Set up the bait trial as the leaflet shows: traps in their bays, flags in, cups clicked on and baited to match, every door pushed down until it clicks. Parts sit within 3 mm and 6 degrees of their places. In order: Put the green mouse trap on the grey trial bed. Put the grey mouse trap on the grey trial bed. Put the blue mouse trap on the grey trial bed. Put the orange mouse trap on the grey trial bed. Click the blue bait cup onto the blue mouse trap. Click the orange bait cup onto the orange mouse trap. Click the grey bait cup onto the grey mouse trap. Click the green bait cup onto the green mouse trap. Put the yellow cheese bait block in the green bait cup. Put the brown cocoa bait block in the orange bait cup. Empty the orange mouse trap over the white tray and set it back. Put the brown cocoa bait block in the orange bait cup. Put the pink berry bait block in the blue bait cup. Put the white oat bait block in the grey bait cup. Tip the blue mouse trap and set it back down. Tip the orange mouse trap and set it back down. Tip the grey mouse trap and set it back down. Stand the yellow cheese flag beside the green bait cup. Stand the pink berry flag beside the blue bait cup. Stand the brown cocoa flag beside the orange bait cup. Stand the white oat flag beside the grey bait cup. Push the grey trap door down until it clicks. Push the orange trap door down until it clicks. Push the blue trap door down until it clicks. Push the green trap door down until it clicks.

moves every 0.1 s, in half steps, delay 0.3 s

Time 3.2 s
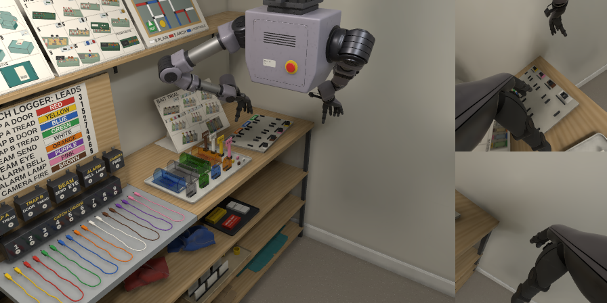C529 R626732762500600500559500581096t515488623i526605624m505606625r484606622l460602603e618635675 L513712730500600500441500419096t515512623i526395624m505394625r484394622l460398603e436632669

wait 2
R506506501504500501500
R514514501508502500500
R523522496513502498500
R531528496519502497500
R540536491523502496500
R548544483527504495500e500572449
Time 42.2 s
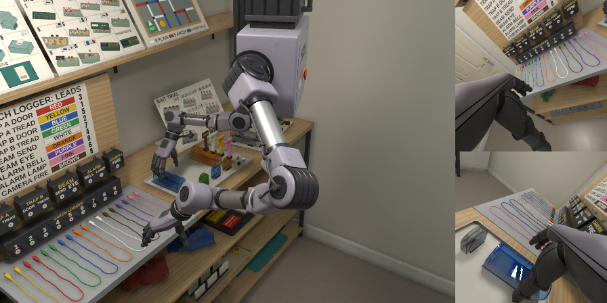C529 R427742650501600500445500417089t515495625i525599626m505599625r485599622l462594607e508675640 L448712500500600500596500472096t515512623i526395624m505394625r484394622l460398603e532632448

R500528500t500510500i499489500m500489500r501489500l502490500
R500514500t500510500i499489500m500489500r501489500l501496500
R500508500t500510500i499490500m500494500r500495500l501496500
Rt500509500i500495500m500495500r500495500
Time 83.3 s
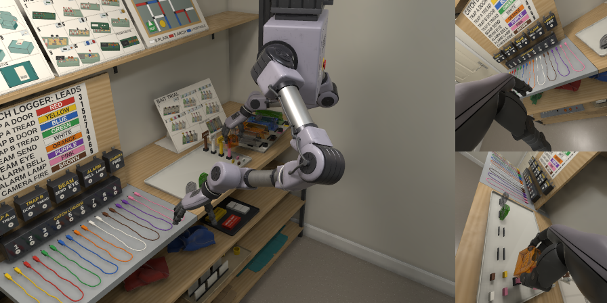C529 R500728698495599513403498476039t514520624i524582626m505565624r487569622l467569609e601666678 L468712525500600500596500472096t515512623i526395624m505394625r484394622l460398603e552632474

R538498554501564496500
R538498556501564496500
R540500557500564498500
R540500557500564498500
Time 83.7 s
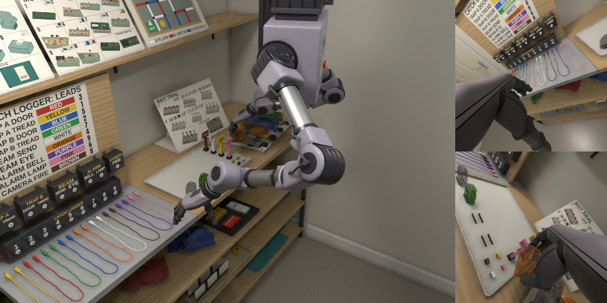C529 R510728711504599512404501526039t514520624i524582626m505565624r487569622l467569609e608662678 L468712525500600500596500472096t515512623i526395624m505394625r484394622l460398603e552632474

R540500557501564496500
R540498557501564496500t505522495
R540498557501564496500
R542500557499564496500
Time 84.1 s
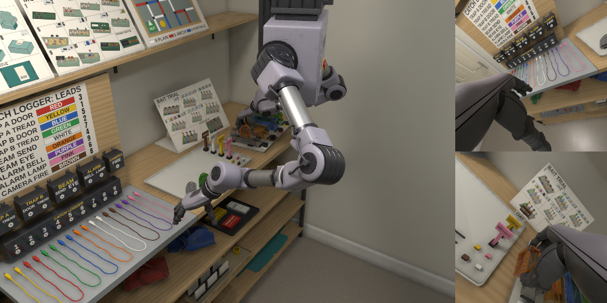C529 R517727721510599509421502561039t514520624i524582626m505565624r487569622l467569609e609660681 L468712525500600500596500472096t515512623i526395624m505394625r484394622l460398603e552632474

R540498559499564496500
R540498559501564496500
R540498557501562494500
R542498557499564494500
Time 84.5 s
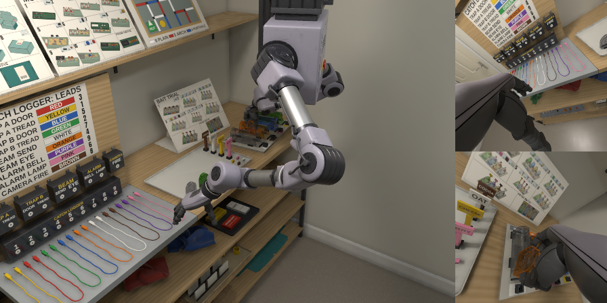C529 R527727733515599501461505592039t515520624i524582626m505565624r487569622l467569609e607657690 L468712525500600500596500472096t515512623i526395624m505394625r484394622l460398603e552632474

R542498559499564496500
R542498559499564496500
R542498557499564496500
R542496557499564496500
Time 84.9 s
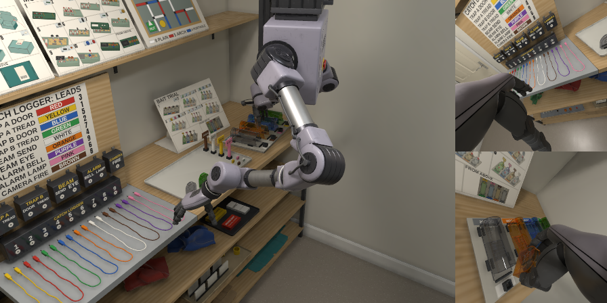C529 R535726744516599493504506600039t515520624i524582626m505565624r487569622l467569609e602655699 L468712525500600500596500472096t515512623i526395624m505394625r484394622l460398603e552632474

R540496555499560496500
R537500552501556496500
R526512535501538496500
R515526517498522498500
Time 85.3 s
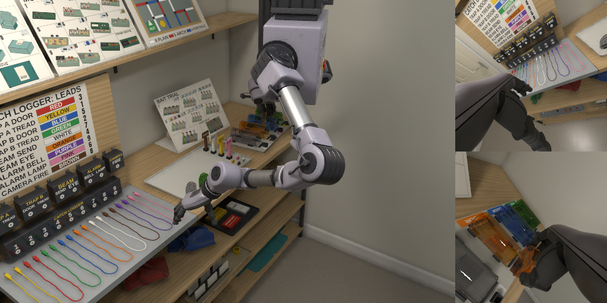C529 R542726754513598486543507590039t515520624i524582626m505565624r487569622l467569609e599651707 L468712525500600500596500472096t515512623i526395624m505394625r484394622l460398603e552632474

R506522503
R502510502
R502500502502500498500
hold
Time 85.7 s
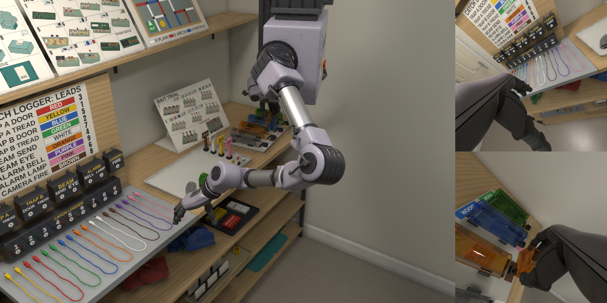C529 R547729760511598482564507577039t515520624i524582626m505565624r487569622l467569609e593650711 L468712525500600500596500472096t515512623i526395624m505394625r484394622l460398603e552632474

hold
hold
hold
R498518498502500500500
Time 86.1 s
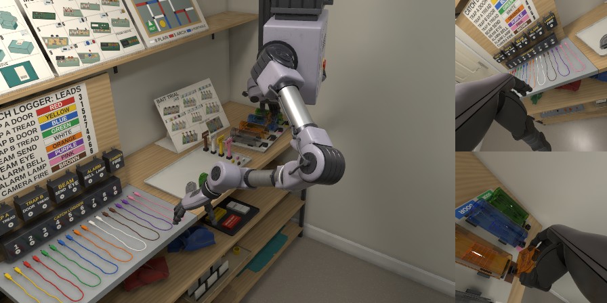C529 R547730761512598483564505577039t515520624i524582626m505565624r487569622l467569609e593652710 L468712525500600500596500472096t515512623i526395624m505394625r484394622l460398603e552632474

R497538495
R497554493
R496558499502498500500
R498552502
R498540500
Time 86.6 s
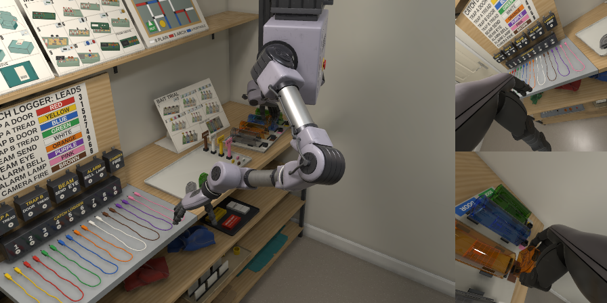C529 R547735760512598484564505577039t515519624i524582626m505565624r487569622l467569609e591656707 L468712525500600500596500472096t515512623i526395624m505394625r484394622l460398603e552632474

R500526500
R500518500
R502510502
R501504504
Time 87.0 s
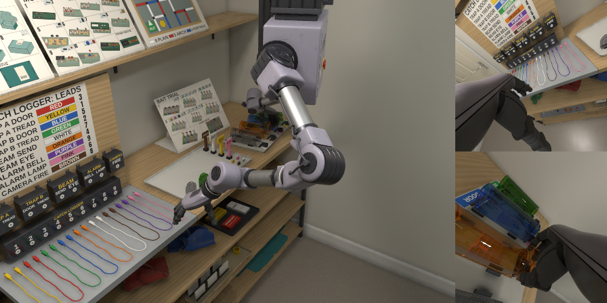C529 R546744760512598484563505577039t515519624i524582626m505565624r487569622l467569609e585663701 L468712525500600500596500472096t515512623i526395624m505394625r484394622l460398603e552632474

R503500507
R503500507
R503502507
R502506502
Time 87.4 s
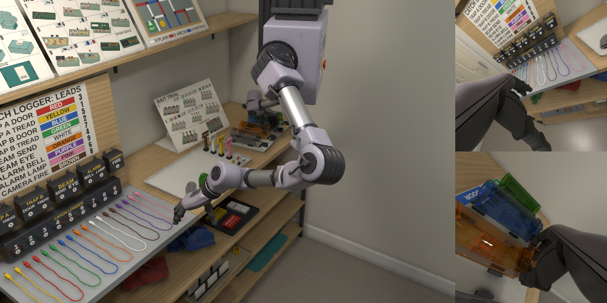C529 R547746761512598485563505577039t515519624i524582626m505565624r487569622l467569609e583664700 L468712525500600500596500472096t515512623i526395624m505394625r484394622l460398603e552632474

R498506498504502499500
R497508495507500495500
R495508493509500494500
R496508491509500494500
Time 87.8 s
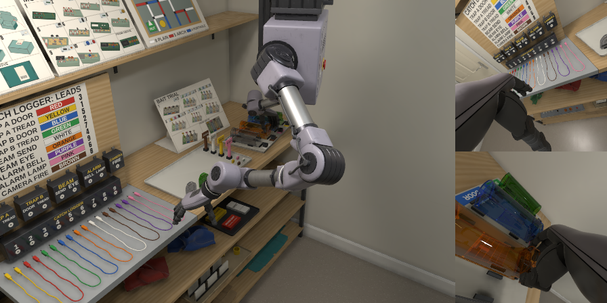C529 R547747761512598485563505577039t515519624i524582626m505565624r487569622l467569609e583664700 L468712525500600500596500472096t515512623i526395624m505394625r484394622l460398603e552632474

R497504493507500497500
hold
hold
hold
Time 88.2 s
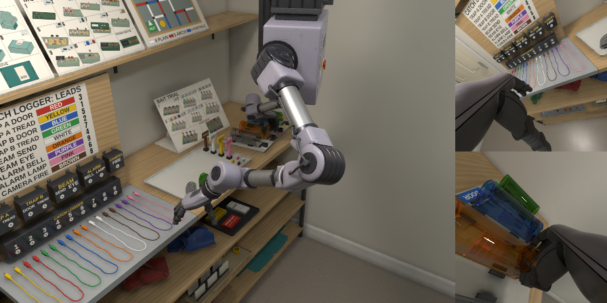C529 R546748760516598491564497577039t515519624i524582626m505565624r487569622l467569609e580667696 L468712525500600500596500472096t515512623i526395624m505394625r484394622l460398603e552632474

R500506500502500498500
R498510498
R496512497
R498512498
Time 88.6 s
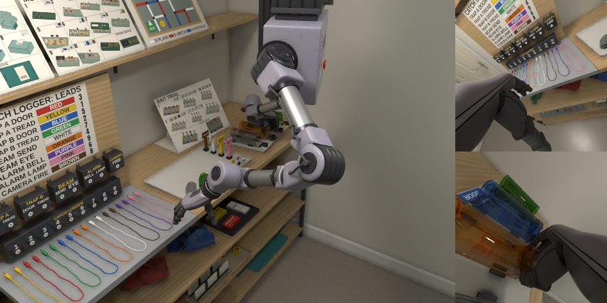C529 R546748760516598491563497577039t516519624i524582626m505565624r487569622l467569609e580668696 L468712525500600500596500472096t515512623i526395624m505394625r484394622l460398603e552632474

R498512498
R499514496500500500500
R499514496
R499514496
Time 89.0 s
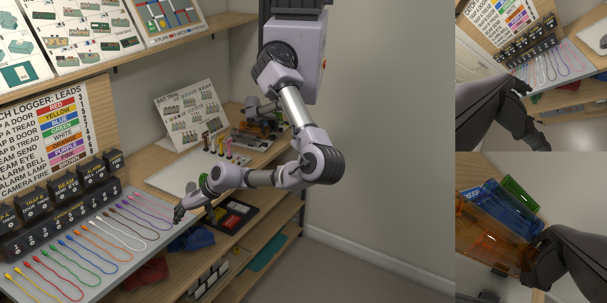C529 R546750760516598493563495577039t515519624i524582625m505565624r487569622l467569609e578669694 L468712525500600500596500472096t515512623i526395624m505394625r484394622l460398603e552632474

hold
hold
R501506496t504516497i498483498
R501500496t501506499i499494500
R500498498t500499500i500500501
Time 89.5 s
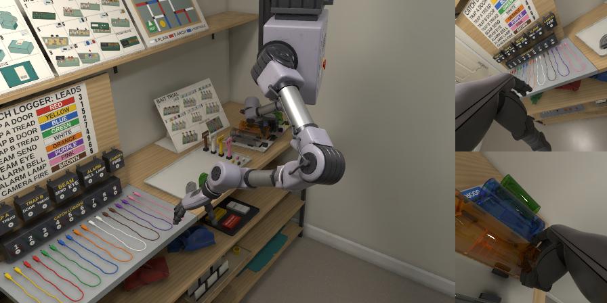C529 R546751760517598493564494577038t514520624i524582625m505565624r487569622l467569609e577669694 L468712525500600500596500472096t515512623i526395624m505394625r484394622l460398603e552632474

R500496498i500501500m500501500r500501500l500501500
R502490500t499499500m500502500r500502500l500502500
R502480500t500499500
R500464500t500497500i500502500m500504500r500504500l499504500
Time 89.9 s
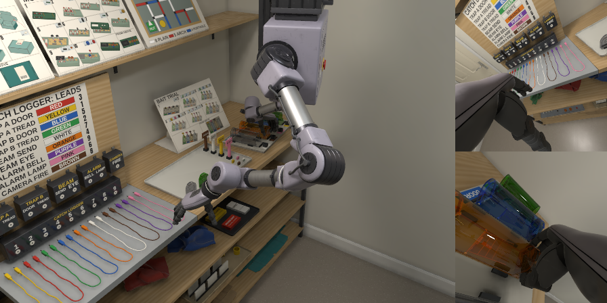C529 R546750760516598493564495577041t514518624i524584626m505565624r487569622l467569609e578669694 L468712525500600500596500472096t515512623i526395624m505394625r484394622l460398603e552632474

R498446498500498500500t500492500i501506500m500510501r499508500l498508500
R487428491500488500500t500490500i501510500m500517501r499513500l497514500
R474418479500476500500t501489500i501510500m500519501r499514500l497512501
R452436462498462500500t501490500i501510500m500517501r499515500l497514499
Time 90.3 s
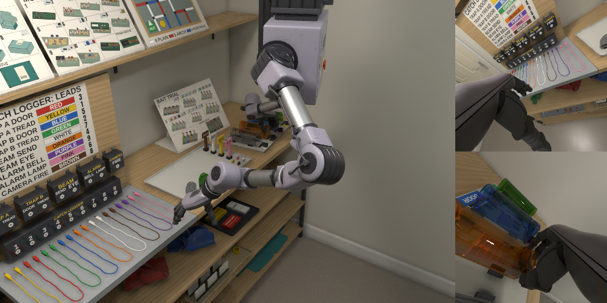C529 R546745760516598493563495577045t514516624i524585626m505568624r487572622l467572609e581667696 L468712525500600500596500472096t515512623i526395624m505394625r484394622l460398603e552632474

R438460450498448500500t501489500m500514500r499514500l498511497
R431484444498442500500t500489500i501509499m500512500r499513500l498510496
R430492442500438500500t500491500m500509500r499509500
R429498444500440500500l499506497
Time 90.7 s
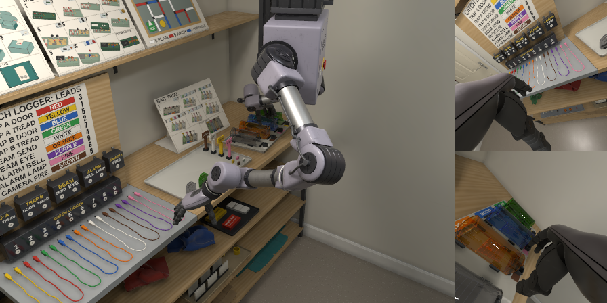C529 R537730753518598497542495591079t515502624i525600626m505592625r485592622l463590609e591663697 L468712525500600500596500472096t515512623i526395624m505394625r484394622l460398603e552632474

R430498442500440500500
R430498442498438500500t500499500m500501500
R429498444498438502500i500499501
R431498444500440502500i500498501
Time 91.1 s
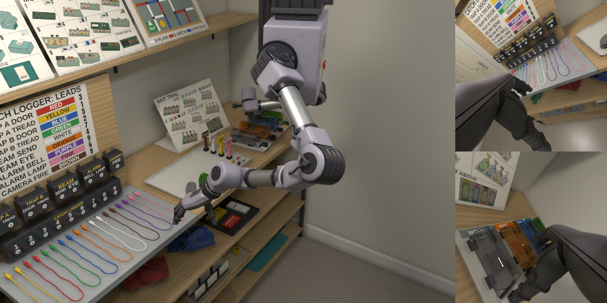C529 R523728742518598505500495600095t515493624i526606624m505601625r484601622l462596606e590669684 L468712525500600500596500472096t515512623i526395624m505394625r484394622l460398603e552632474

R431498444500440502500i500497501
R431498444500440502500i500497501
R429498444498438502500
R430498442498438500500i500498500
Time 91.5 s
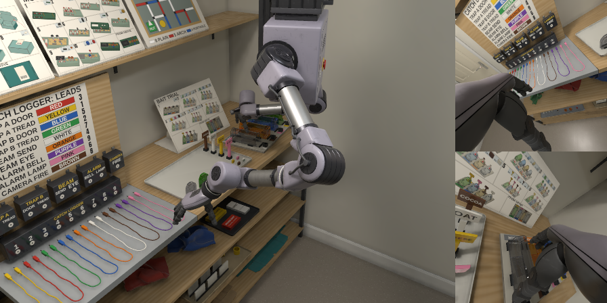C529 R509728730515598512458496591095t515492624i526603625m505601625r484601622l462596606e589673674 L468712525500600500596500472096t515512623i526395624m505394625r484394622l460398603e552632474

R429496444498440502500
R429498444498440502500
R433498446500440502500
R433498444500440502500
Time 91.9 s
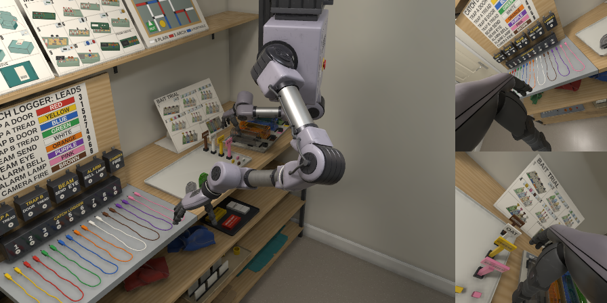C529 R496727720510598516427496568094t515492624i525601626m505601625r484601622l462596606e586676667 L468712525500600500596500472096t515512623i526395624m505394625r484394622l460398603e552632474

R429496444498438502500
R429498444498438500500
R429496446498438500500
R431498446498440500500
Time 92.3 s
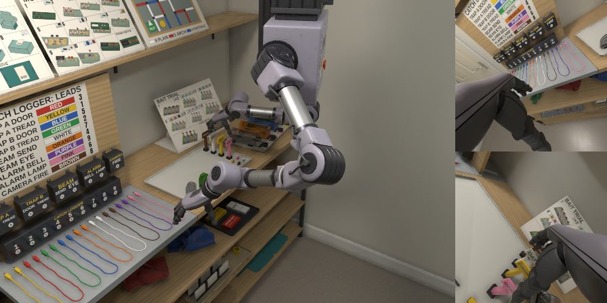C529 R480726708501598519404496527094t515492624i525601625m505601625r484601622l462596606e577679661 L468712525500600500596500472096t515512623i526395624m505394625r484394622l460398603e552632474

R431496446498440502500
R431498446496440501500
R433506446496440499500
R438528451498446500500
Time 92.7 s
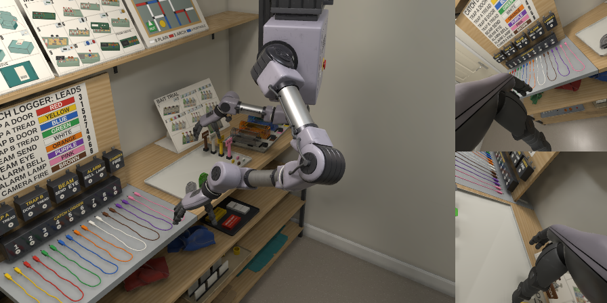C529 R467726698495598518401497489094t515492624i525601625m505601625r484601622l462596606e568680661 L468712525500600500596500472096t515512623i526395624m505394625r484394622l460398603e552632474

R451550460498456500500
R470556474498474500500
R487544491498490500500
R498528498
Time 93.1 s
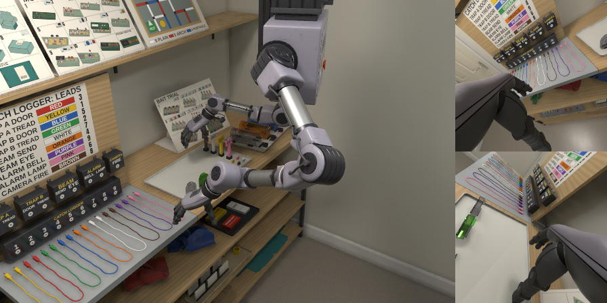C529 R454729688489598514412497452094t515492624i525601625m505601625r484601622l462596606e554680661 L468712525500600500596500472096t515512623i526395624m505394625r484394622l460398603e553632474

hold
hold
hold
B500501501
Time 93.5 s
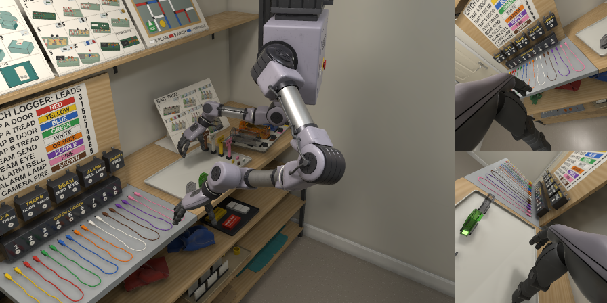C529 R452737686488599512417497445094t515492624i525601625m505601625r484601622l462596606e548680662 L468712525500600500596500472096t515512623i526395624m505394625r484394622l460398603e552632474

B495507506
B487519516
B477533526
B470543535
B467547539
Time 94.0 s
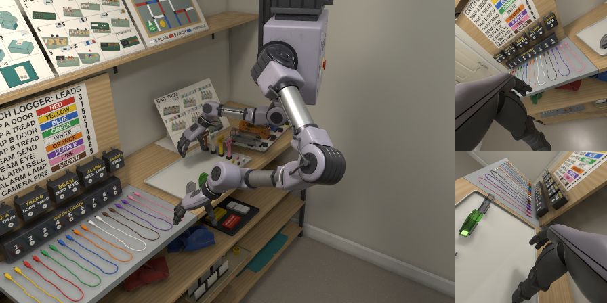C529 R451737683488599512417497444094t515492624i525601625m505601625r484601622l462596606e548680658 L469712523500600500596500473096t515512623i526395624m505394625r484394622l460398603e556632470

B468545538
B472540533
B478531526
B488517514
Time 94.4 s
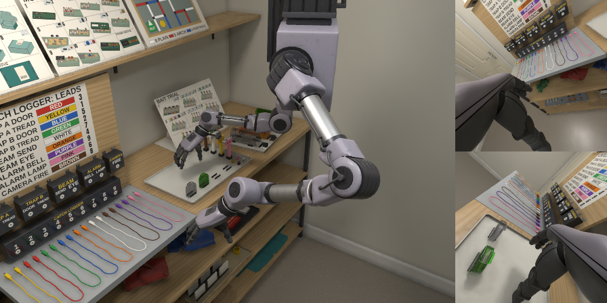C529 R451737652487599511423497436094t515492624i525601625m505601625r484601622l462596606e550680636 L485712494500600500599500483096t515512623i526395624m505394625r484394622l460398603e577632450

hold
hold
hold
hold
